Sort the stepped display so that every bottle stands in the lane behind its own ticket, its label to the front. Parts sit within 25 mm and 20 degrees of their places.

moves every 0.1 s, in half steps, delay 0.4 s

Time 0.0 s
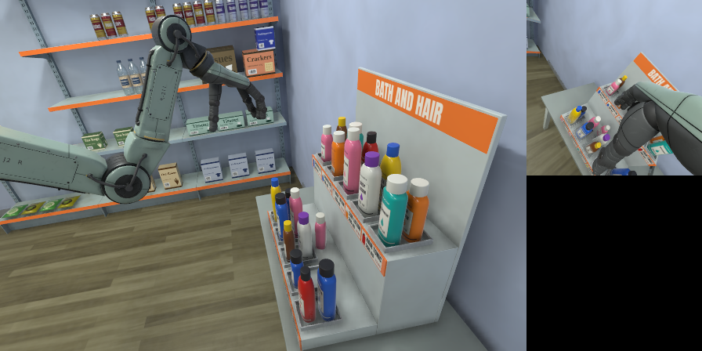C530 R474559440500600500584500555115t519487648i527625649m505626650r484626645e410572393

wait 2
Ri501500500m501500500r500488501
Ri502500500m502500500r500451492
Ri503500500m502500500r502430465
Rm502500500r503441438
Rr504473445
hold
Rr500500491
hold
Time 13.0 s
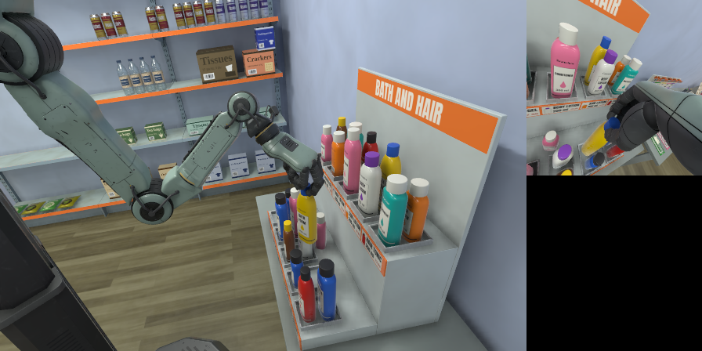C530 R519602408510599509577498436017t520538648i531574649m508575650r486551567e417595402

R496566483500534500500
R493562485500528500500
R491556489500520502500
R494540495
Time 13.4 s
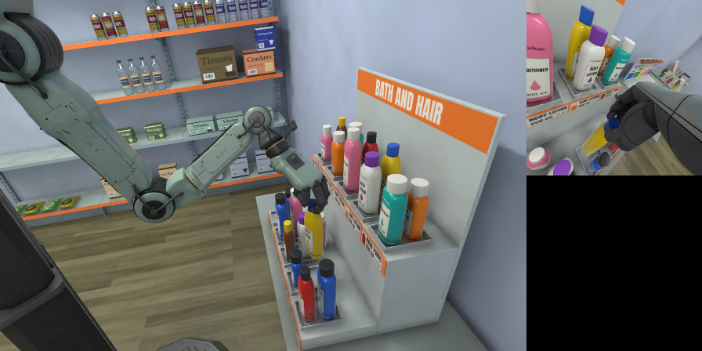C530 R521615404513599507557498418017t520538648i531574649m508575650r486551567e418595403

R498524500500502500500
R498510500
hold
hold
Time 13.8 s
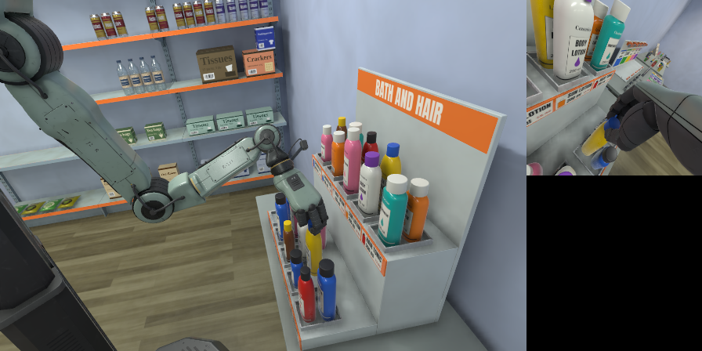C530 R520629401512599504540499408017t520538648i531574649m508575650r486551567e417595403

hold
R500504500498500502500
R500510502496500504500
R500518502
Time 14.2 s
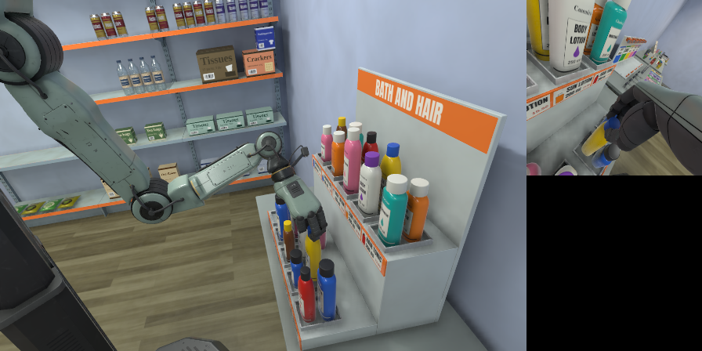C530 R520631401513599504540499408017t520538648i531574649m508575650r486551567e416595402

R500522500500500502500
R504522500
R506516501
R506508501
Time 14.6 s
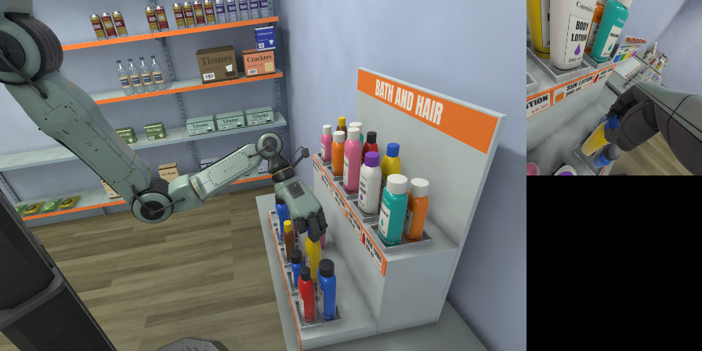C530 R520633401511599502540498408017t520538648i531574649m508575650r486551567e417595403

hold
hold
Rt503525491i497486495m499485493
R500500500t501509498i499495499m500495498
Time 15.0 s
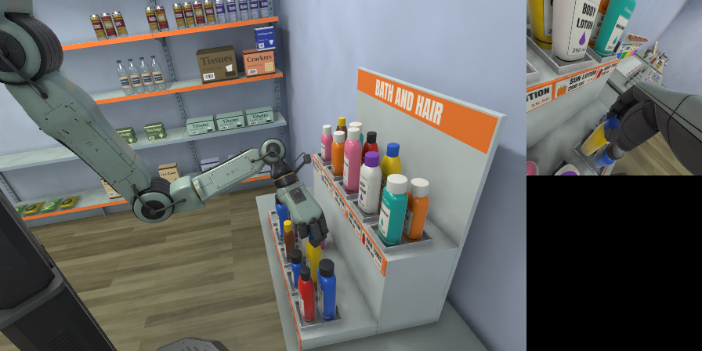C530 R521637401510599503540498408017t520538648i531574649m508575650r486551567e417595403

Rt500499500i500501500m500501500
R500498500
R500488500i500501500m500501500
R500474500t500500499i500501500m500501500
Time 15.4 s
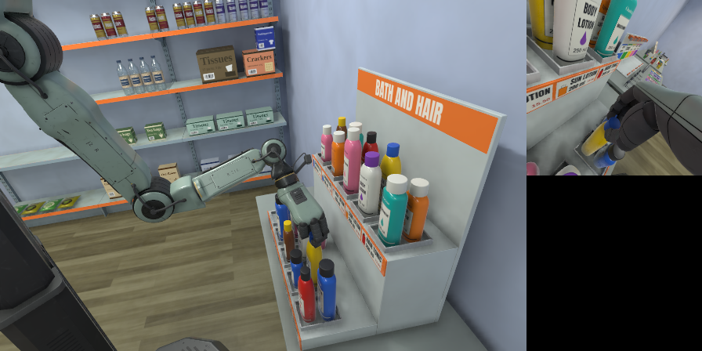C530 R521637401510599503540498408018t520537648i531575650m507575650r486551567e417595403

R507448507500498498500t500498500i500503500m500503500
R513424515500496496500t500493500i500507500m500507499r500499503
R520412524503492494500t500490500i500510500m500509499r500499506
R527412529505490494500t500489500i500511500m500510500r501499506
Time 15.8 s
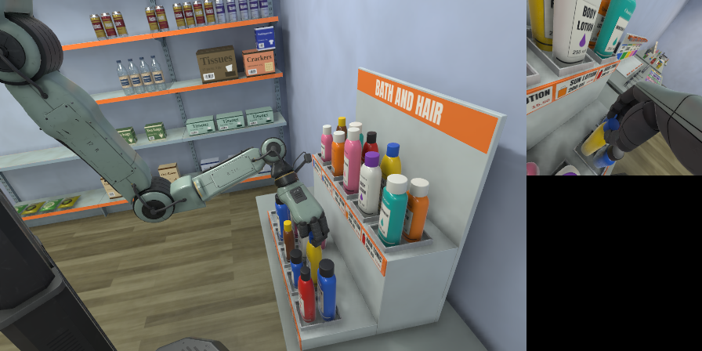C530 R521634401510599503540498408022t520535648i531576650m508577650r486551567e418595403

R533412533505488492500t500492500i500508500m500508500r501499507
R536412538505486492500r500499506
R536414538505486492500t500498501r500499505
R538414538507486491500r500499503
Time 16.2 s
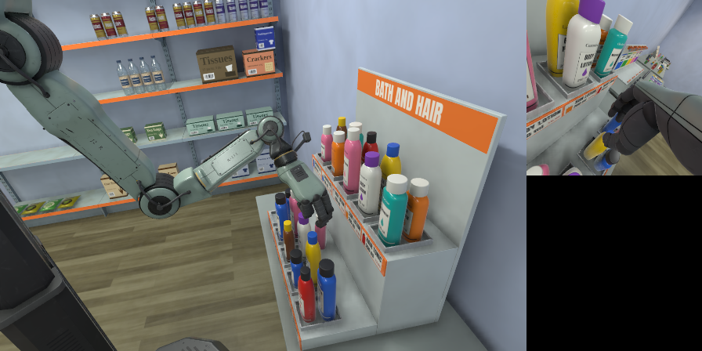C530 R526616406514599505545498411041t520526648i531587650m508586649r486550573e423592405

R538416538507488491500
R540416538507486491500
R544418539507486491500
R548420539507486493500
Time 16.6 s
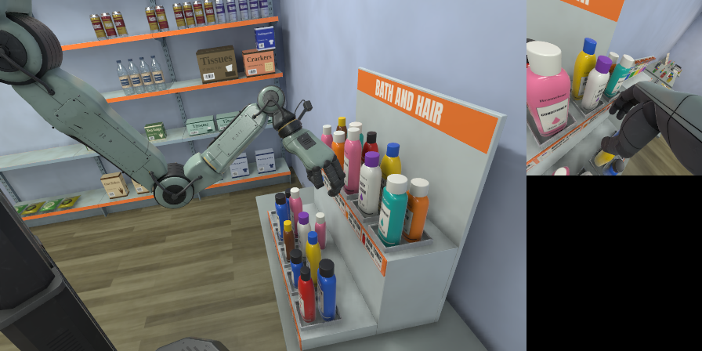C530 R534597415520597511554499416050t520521649i531591650m508591649r486549579e433587409

R552424539507486493500
R552432539509486493500
R546448539507488493500
R537464536505492494500
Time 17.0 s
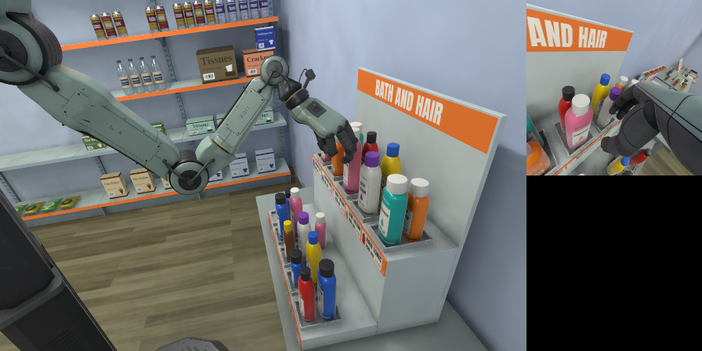C530 R544579424524595518562499422050t520521649i531591650m508591649r487548580e444580414

R522486524504494496500
R509502511
R502508502
hold
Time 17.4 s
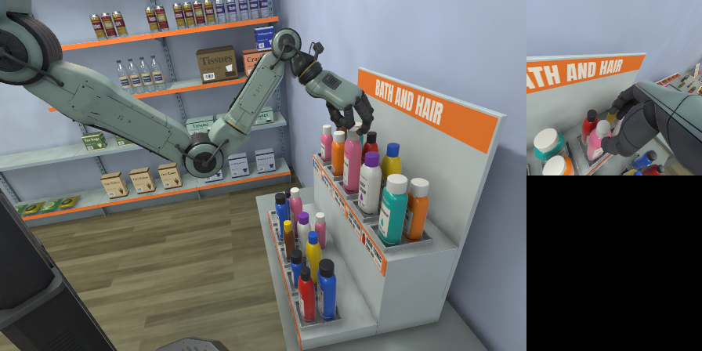C530 R554567433526593524569500427050t520521649i531591650m508591649r487548580e453571417

hold
hold
R500512500t500504499i500497500m501497500
R500526500t500508499i500493500m501494500
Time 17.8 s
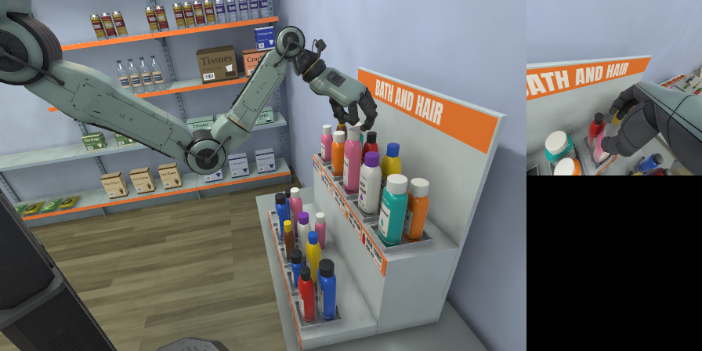C530 R555567435527593526570500428050t520521649i531591650m508591649r487548580e454571417

R500530498t500511500i500490500m500491500
R500528498t500510500i500489500m500490500
R498522500t500509500i500489500m500489500
R500512500t500508500i500495500m500490500
Rt500499500i499500500m499500500
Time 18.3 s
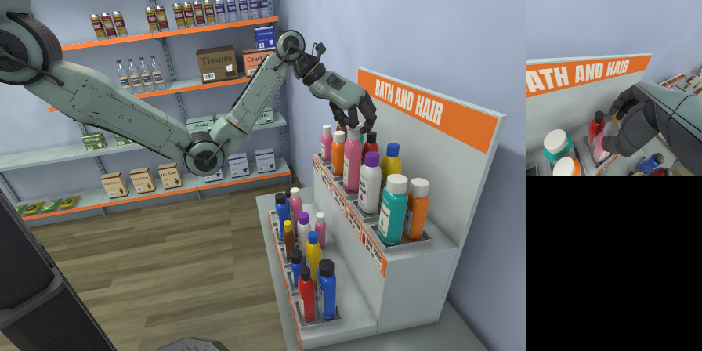C530 R555571435527593526570500428041t520527648i531586650m509587649r487548580e452573416

R500504502t501513496i498495498m499496497r500500498
R500504502500500500500t502527491i498487496m499489495r500500496
Rt503536486i498482494m500483493
R500502500t503534486r500500496
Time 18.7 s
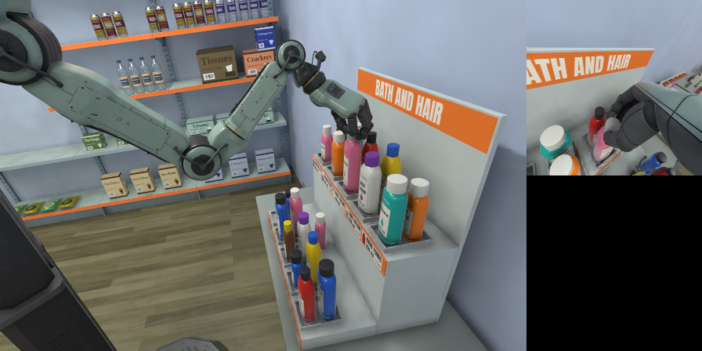C530 R555574434527593526570500428025t520533649i531577650m508578651r487548580e450574416

Rt503535486i497482494m499482493r500500497
R500500500r500500497
R502492500r500501497
R500482500
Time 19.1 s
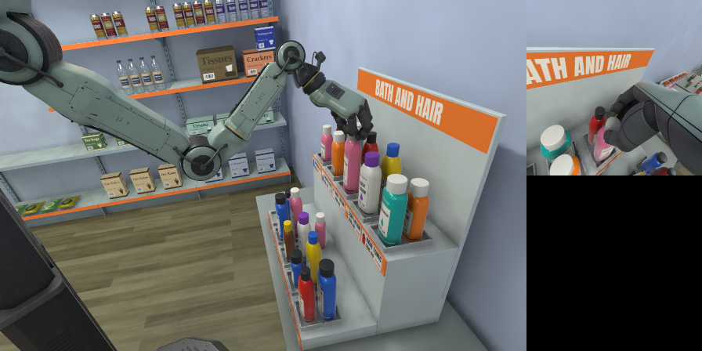C530 R555574435527593526570500428022t520536648i531576650m508578649r487548576e450574416

R498470502r500501497
R489464505
R469468513500498500500m500483493r500501497
R449478525
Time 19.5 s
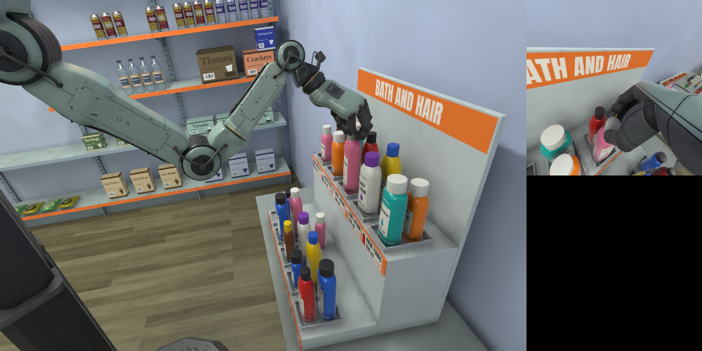C530 R555574434527593526570500428022t520536648i531576650m507577649r487549572e451574416

R432488541498496502500t502534487r500501498
R420496552498494502500
R417510562500494502500
R419520568500496500500
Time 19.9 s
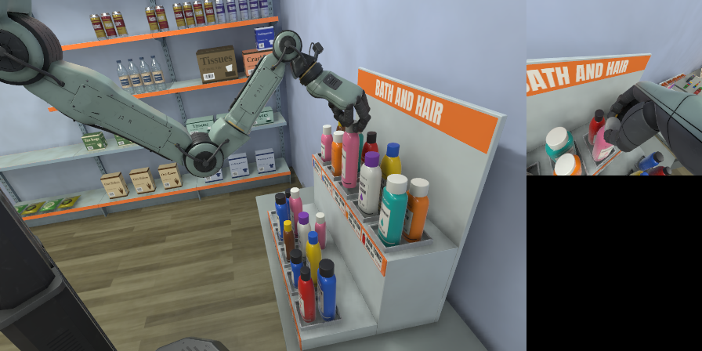C530 R551568436527593526570500429022t520536648i531576650m507577649r487550569e450574418

R423530571500494500500
R424536573502494502500t502533487i498483494r500501500
R427540569502494502500
R429544565502494502500
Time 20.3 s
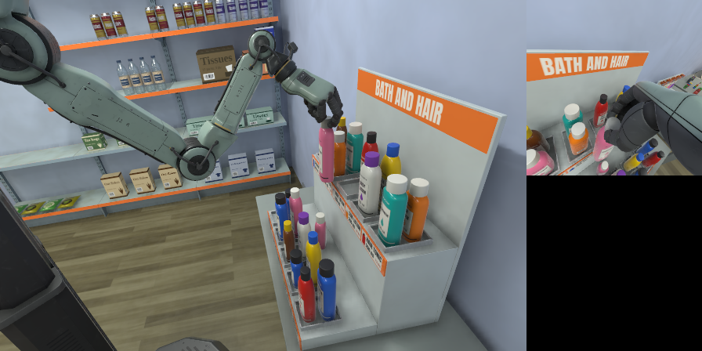C530 R534569448526593526573499431022t520536648i531576650m507578650r487551567e440580424

R430552557500494502500
R431562549500494502500
R434574538500496504500
R437582530500496504500t502532488m500483493
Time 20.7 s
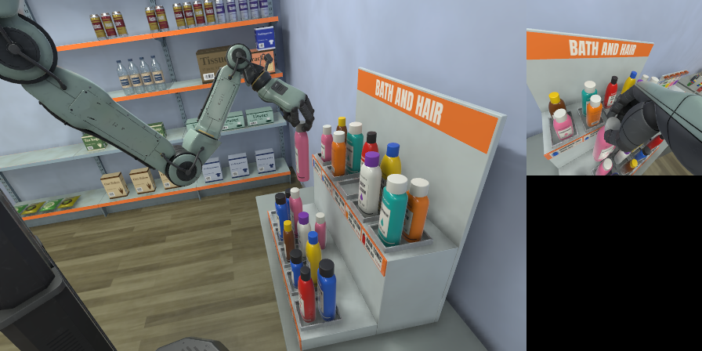C530 R517577464524593528575500434022t519536648i531576650m507578650r487552567e427586427

R449588527498494502500
R463594525
R482598522500496500500
R496596520500496498500
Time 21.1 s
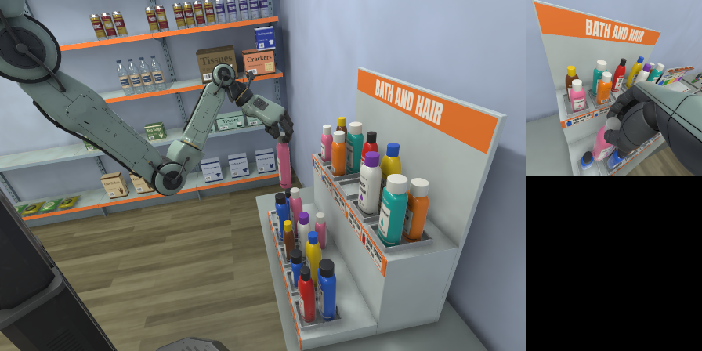C530 R502592474522593528578501437022t519536648i531576650m507578650r487552567e413592423

R505584513
R505568507500498498500
R506544503t502531488m499484493
R502524500
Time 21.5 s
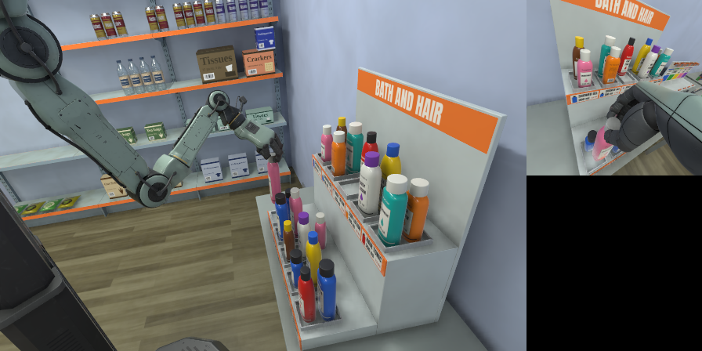C530 R495614479521594527580500440022t519536648i531575650m508578650r487552567e405596417

R500510500
Rm500483493
hold
hold
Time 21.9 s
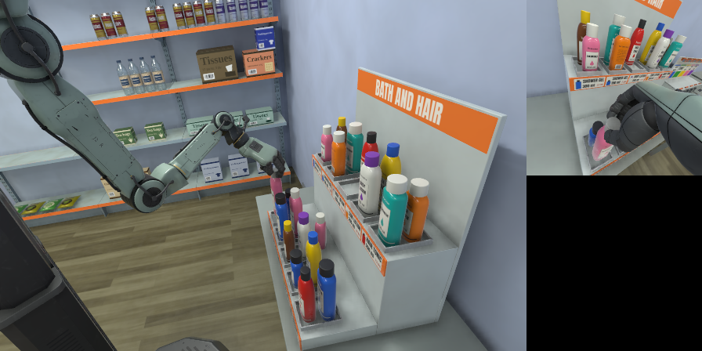C530 R497627481522594528580499441022t519536648i531575650m507578650r487552567e404596415

hold
hold
R500496498
hold
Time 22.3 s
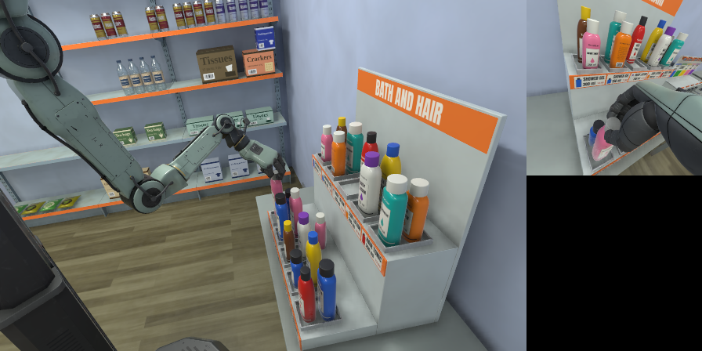C530 R496629481522594528580499441022t519536648i531575650m508578650r487552567e404596415

hold
hold
R498514500
R498528500
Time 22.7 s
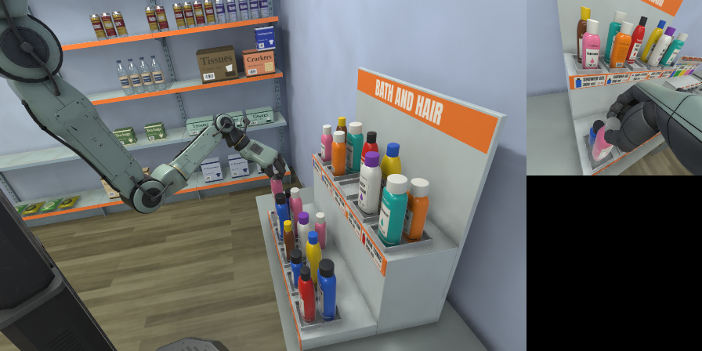C530 R497628481522594528580499441022t519536648i531575650m508578650r487552567e404596415

R494530499502500500500
R492520499
R494510499
hold
hold
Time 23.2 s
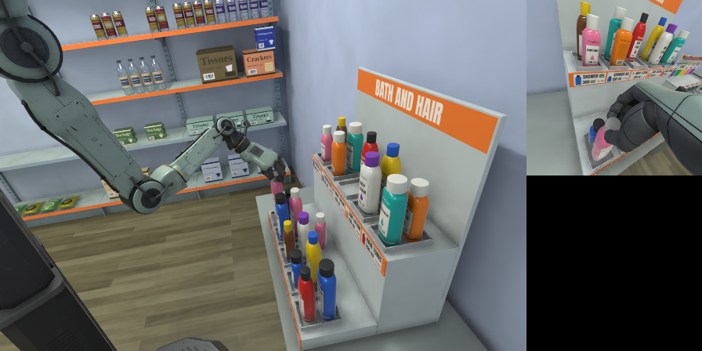C530 R496633481522594528580499441022t519536648i531575650m508578650r487552567e403597414

hold
Rt502524492i497488496m500487495
Rt501508498i499496499m500495499
Rt500499500i500501500m499500500
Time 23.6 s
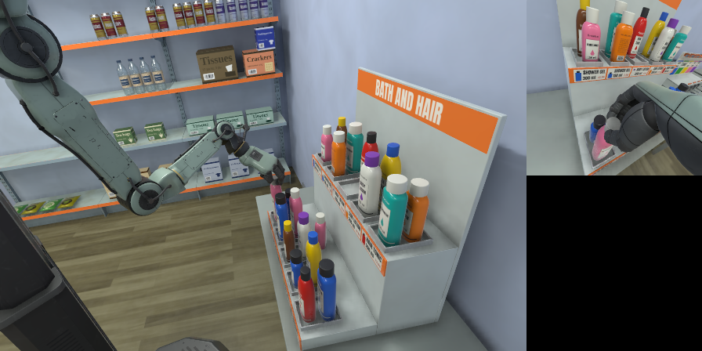C530 R495634481522593529580499441022t519536648i531575650m508578650r487552567e402597414

R498500498m500501500
R498490500t499500500i500501500m500501500
R500478498i500501500m500501500
R505464486500504500500t500498500i500503500m500503500
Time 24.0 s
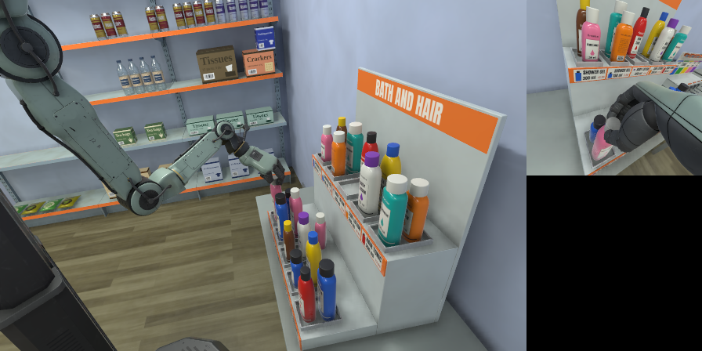C530 R495634481522593529580499441023t520534648i531576650m508578650r487552567e402597414

R507458469500510502500t500494500i500507500m500507500r500499503
R516464443500518500500t500491500i500510500m500509500r500499506
R526474420500524500500t500490500i499511500m500510500r500499506
R533488407500526500500r500499507
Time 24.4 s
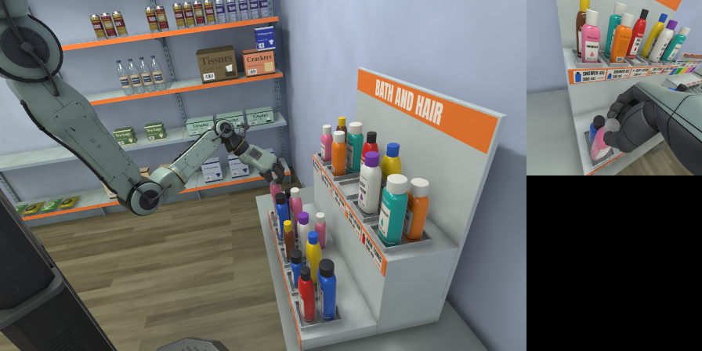C530 R495631480522593528580500440027t519533649i532578650m508580650r487552567e402597414

R538500403500528498500m500503500r500499506
R538508403500528498500r500498505
R540512405500528498500
R539516407500528498500
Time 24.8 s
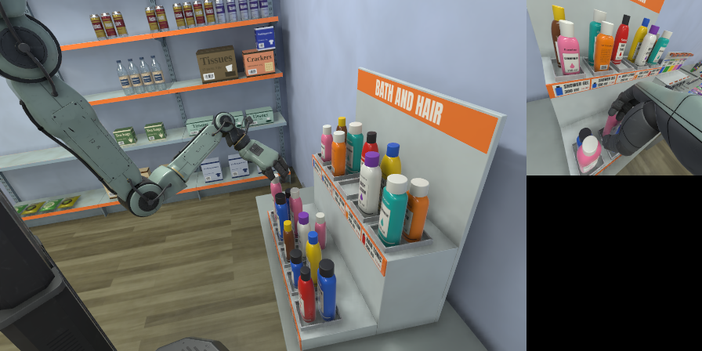C530 R500624466525593525571500429048t519523649i531589650m508590650r487550573e403597411

R539520411498526498500
R534524425498522500500
R526524440500518500500
R515524465500512498500
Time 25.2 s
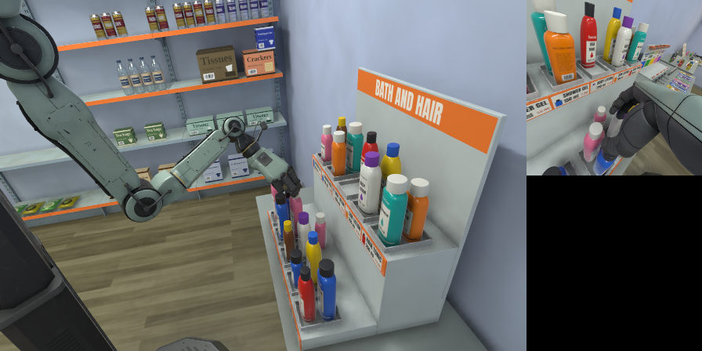C530 R509626445531593521554501416052t519521649i531591650m508592650r487548579e405598407

R507520487
R500512498
hold
hold
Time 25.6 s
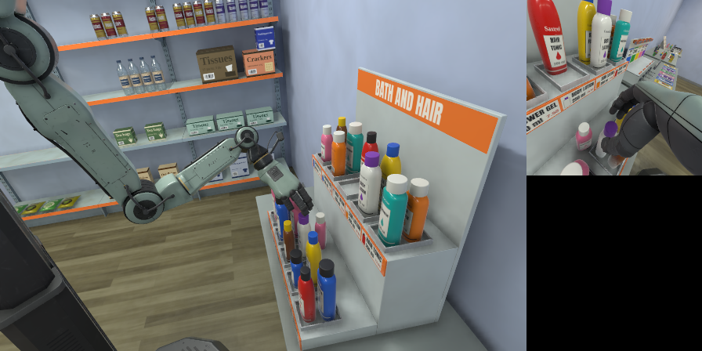C530 R516631429534593516541501409052t519521649i531591650m508592650r487548579e407597405

hold
hold
hold
R500500500
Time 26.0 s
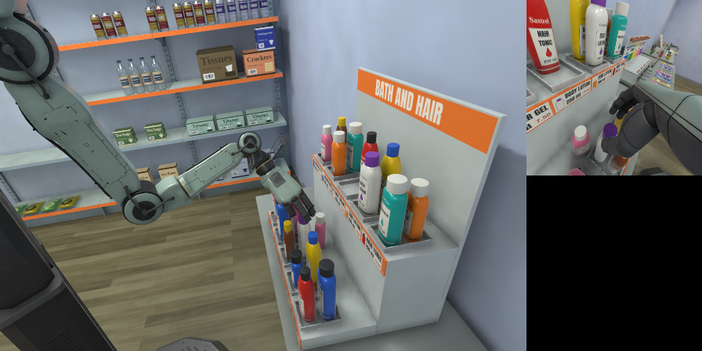C530 R516633428535593515540500408052t519521649i531591650m508592650r487548579e407598405

hold
hold
hold
R502514500t500503500i500498500m500497500
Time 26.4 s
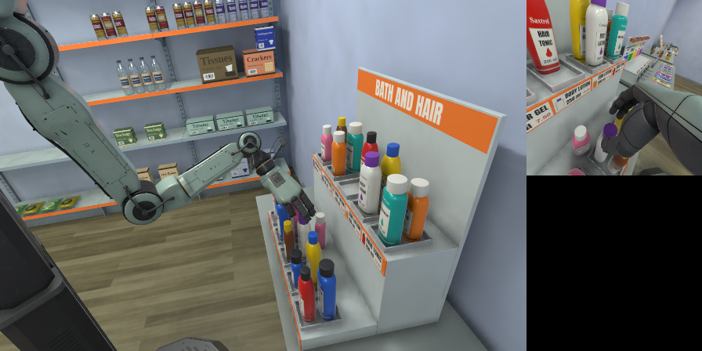C530 R516633428535593515540500408052t519521649i531591650m508592650r487548579e407598405

R502526500t500506500i500494500m500493500
R500532500t500509500i500491500m500491500
R500528500t500511500i500489500m500490500
R500520500t500510500i500489500m500489500
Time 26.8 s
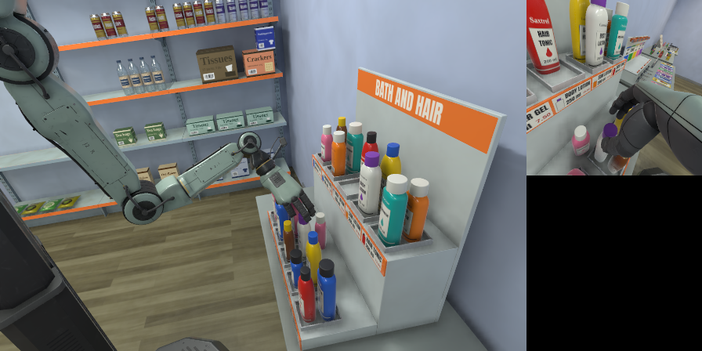C530 R517634428535593515540500408052t519521649i531591650m508592650r487548579e407598405

R500512500t500510500i500495500m500494500
Rt500497500i500495500m500500499
Rt501507498i500497499m500495498
Rt502522493i499490497m500488495r500501497
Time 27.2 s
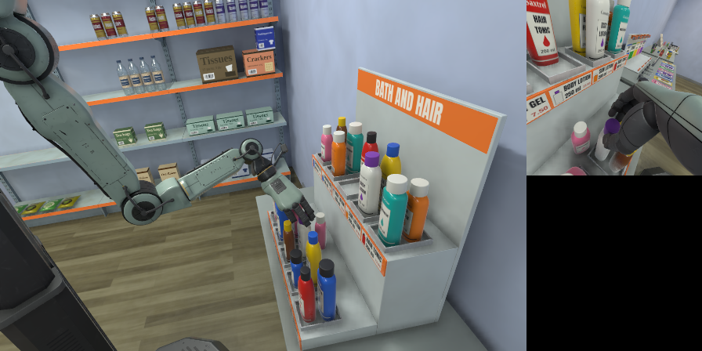C530 R517640428535593515540500408030t519531649i531581650m508581650r487548579e406598405

Rt503535487i498485494m499483493r500500496
Rt504537486i497483494m499482493
Rm499481493r500500497
R500500500i497483494r500500497
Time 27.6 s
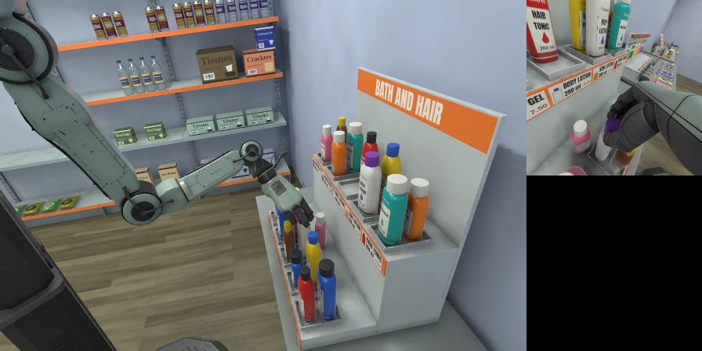C530 R517641428535593515540500408026t520532649i531576650m508579650r487548579e406598405

R500492500t503536486r500500497
R500480498r500501497
R502462496498500500500t503535486m499482492r500501497
R505448490t503534487i498484494r500501497
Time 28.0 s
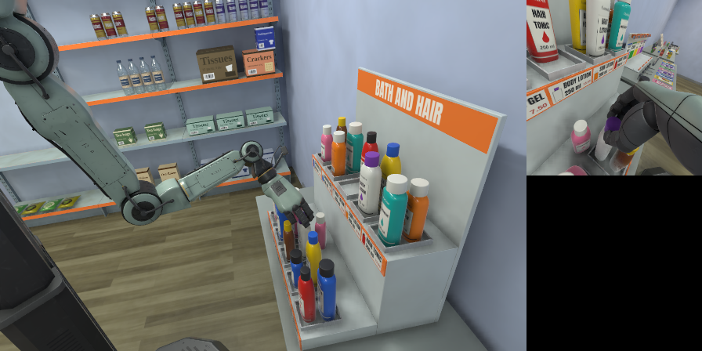C530 R517641428535593515540500408024t520534648i531576650m508578650r487549574e406598405

R512430479498500502500
R517416472498500502500t503533488i497484495m500483493r500501498
R523406474498500502500
R528400485t503532488i497485495r500502498
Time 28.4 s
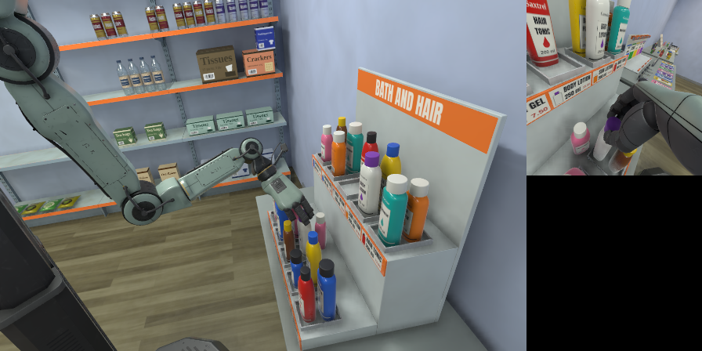C530 R517635428534593514540499408024t520534648i531576650m507578650r487550571e407597405

R534396497
R537396510t502531489
R539398516
R540400518
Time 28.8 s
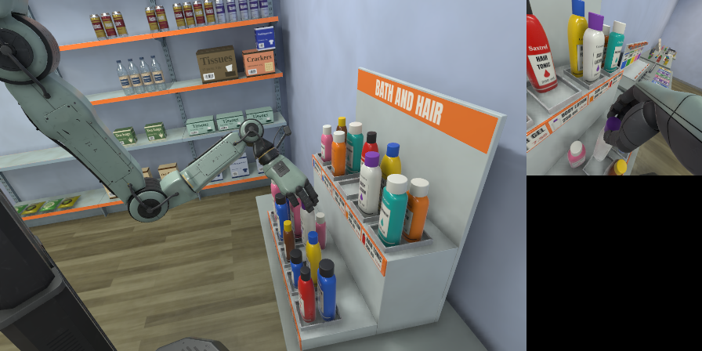C530 R521617422533593513540499408024t520534648i530576650m507578650r487551568e415595407

R542400518
R546404519500500502500
R550418521
R556436522
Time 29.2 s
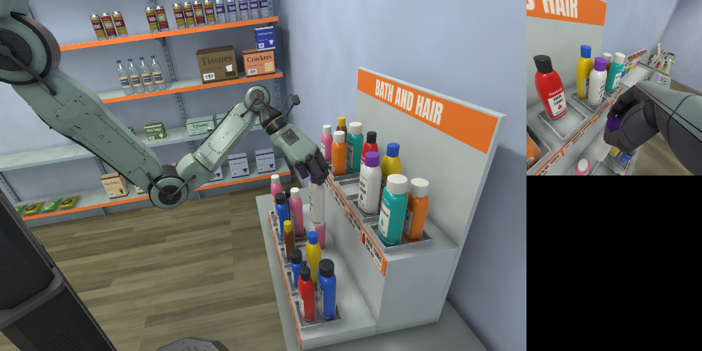C530 R530594425533593513540499408024t520534648i530576650m507578650r487552567e431588414

R564460522
R570482521
R563496516
R547504513
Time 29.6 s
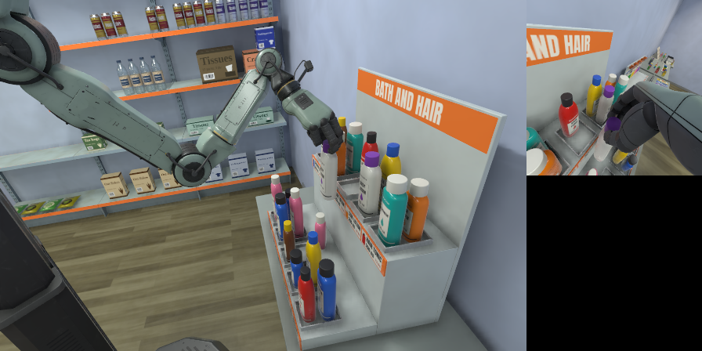C530 R540575429532594513540499408024t520534648i530576650m507578650r487552567e446576421

R523510506
R506514503
R498508500
hold
